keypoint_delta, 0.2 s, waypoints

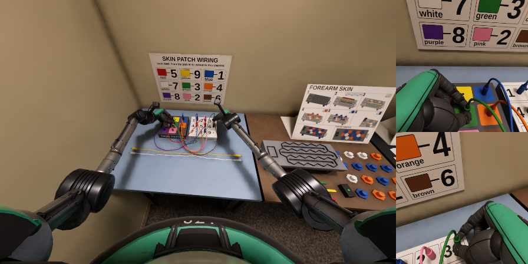R 101 552 569, -52 76 40, 64 3 77, 0, tips 14 36 124, 16 58 126, 6 45 63, -10 43 56, -22 42 51. L -150 553 545, 65 76 5, 14 -4 -99, 0, tips 14 -36 125, 16 -57 126, 7 -45 63, -10 -43 56, -22 -42 51. Base. Head 0 49. Camera 619, 0 77 64, 100 0 0

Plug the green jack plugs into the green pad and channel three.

R500506499503501504497501497t502515495i503485495m500500500r500500500l501500501 L500506500500501500500501500t502483494i503518493m500500501r500500501l500500500 E500500
